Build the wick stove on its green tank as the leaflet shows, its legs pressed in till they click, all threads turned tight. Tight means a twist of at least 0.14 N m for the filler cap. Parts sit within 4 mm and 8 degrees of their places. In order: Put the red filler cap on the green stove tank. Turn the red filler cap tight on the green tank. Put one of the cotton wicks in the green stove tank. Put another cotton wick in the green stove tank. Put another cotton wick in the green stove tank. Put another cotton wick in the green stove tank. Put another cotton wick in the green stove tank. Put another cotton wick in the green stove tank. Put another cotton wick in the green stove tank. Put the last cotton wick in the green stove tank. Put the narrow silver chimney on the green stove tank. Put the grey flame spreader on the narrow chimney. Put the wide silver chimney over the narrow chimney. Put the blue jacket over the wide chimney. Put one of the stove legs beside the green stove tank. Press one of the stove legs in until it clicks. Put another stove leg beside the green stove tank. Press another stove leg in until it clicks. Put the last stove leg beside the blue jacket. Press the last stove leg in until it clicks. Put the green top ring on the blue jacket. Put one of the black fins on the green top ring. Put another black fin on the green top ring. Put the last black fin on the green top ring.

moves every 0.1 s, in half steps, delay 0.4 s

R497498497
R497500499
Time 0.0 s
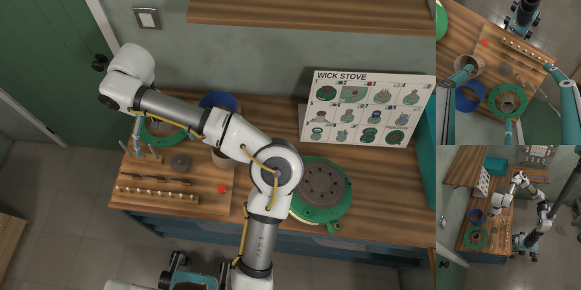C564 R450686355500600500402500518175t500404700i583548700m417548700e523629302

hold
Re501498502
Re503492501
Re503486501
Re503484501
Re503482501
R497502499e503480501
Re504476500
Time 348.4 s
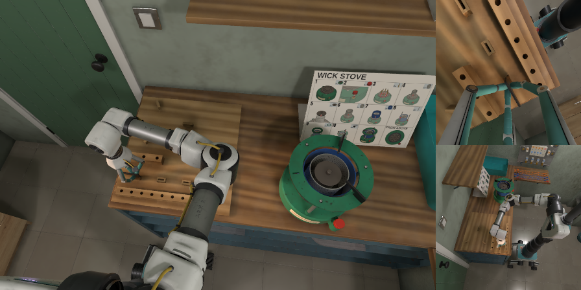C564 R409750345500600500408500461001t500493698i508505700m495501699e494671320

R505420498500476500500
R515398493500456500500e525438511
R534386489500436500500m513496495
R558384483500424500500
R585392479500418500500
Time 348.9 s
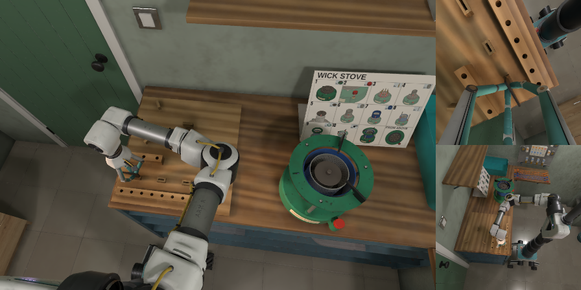C564 R409746345500600500408500460001t500493698i508505700m495501699e494669321

R606402477500414500500i483489493
R621414476499412498500
R631424474499410498500
R635432474499408498500i483489492
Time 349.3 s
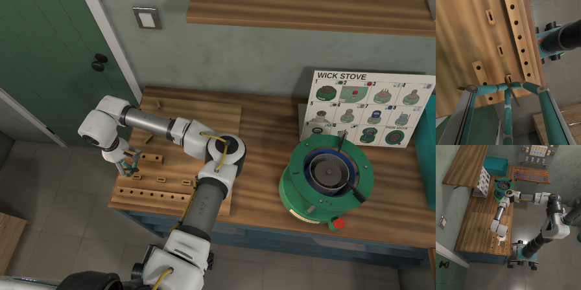C564 R414730344500600500426500433001t500493698i508505700m495501699e502658321

R638436475499408498500
R641442476499408498500
R641444478499408498500m513497495
R642448480499410498500
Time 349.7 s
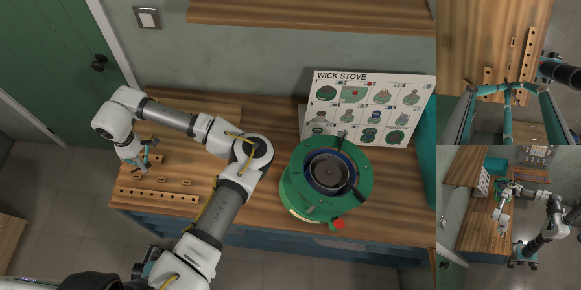C564 R433717340500600501463500407001t500493698i508505700m495501699e520650313

R642450480499410498500
R645452481499410498500
R645454481499408498500
R646454483499408498500
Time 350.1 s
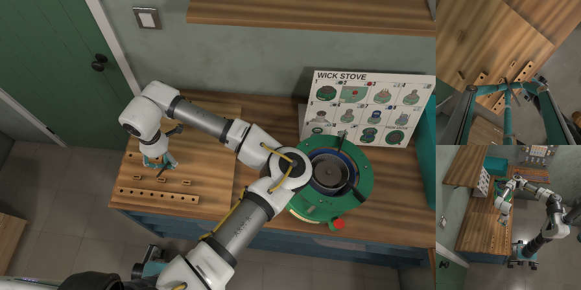C564 R454708337500600500510500401001t500493698i508505700m495501699e537645299

R648456482499408498500
R647458484500408500500
R648460484500408500500
R648462484500408500500
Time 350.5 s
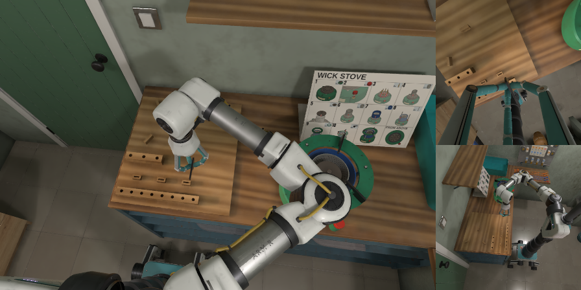C564 R477701334500600500554500416001t500493698i508505700m495501699e550642281

R648464484499408498500
R649468485499408498500
R649470485501408497500t500509497i483488492m512498496
R651474485501408497500
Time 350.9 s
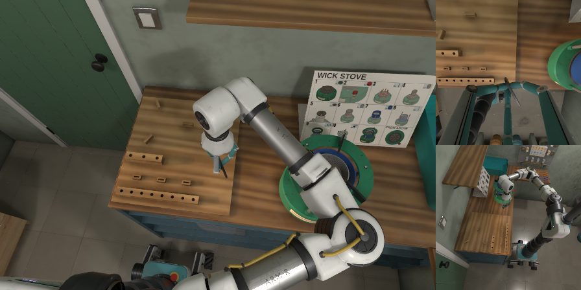C564 R500695332499600500587501450001t500493698i508505700m495501699e557640264

R649478485502408499500
R645484485500412500500
R635492488499418498500
R611500489499430498500
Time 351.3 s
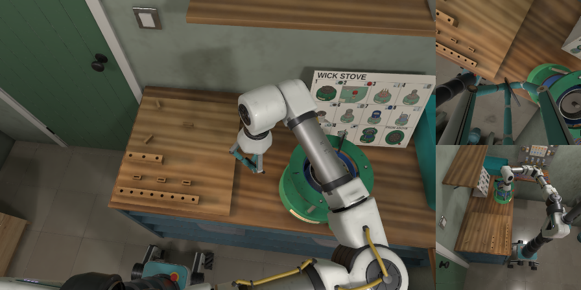C564 R523691329499600500600501495001t500493698i508505700m495501699e561638250

R586504492501446497500
R554510493501464497500
R527514497
R509516496
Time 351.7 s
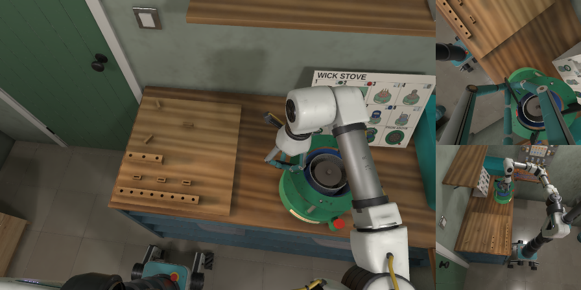C564 R545689327499600500592501539001t500494698i508505700m495501699e562638242

R499512498
hold
hold
hold
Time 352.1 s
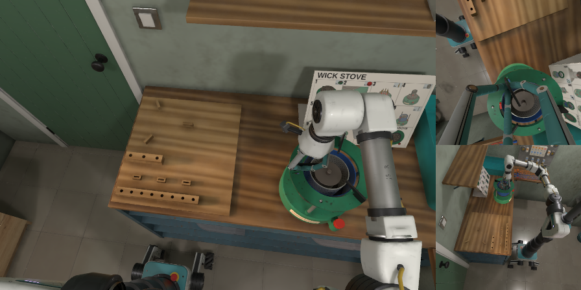C564 R554691326500600500583500556001t500494698i508505700m495501699e562638240

R497498499
hold
hold
R497504493511496500500
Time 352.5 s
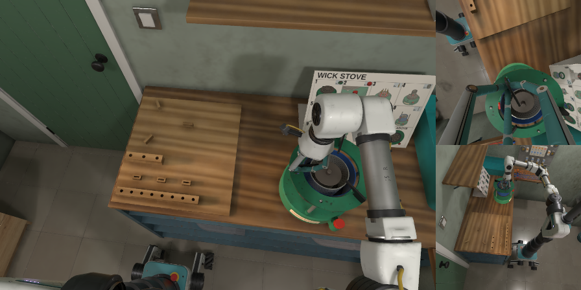C564 R554693327500600500582500557001t500494698i508505700m495501699e562638240

R497510488518492501500t500509496i482488491m512498496
R499514487520492500500
R498514490
R496516495
R497518499
R497520499
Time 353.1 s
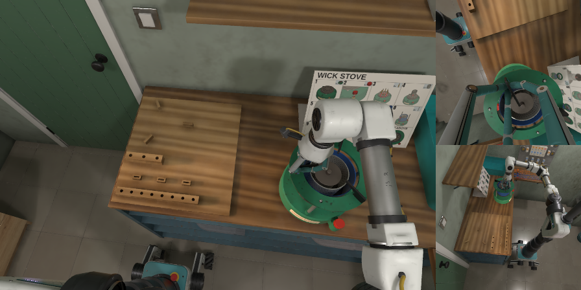C564 R554694326500600506581496559001t500494698i508505700m495501699e562638234

R497520497
R497516497
hold
hold
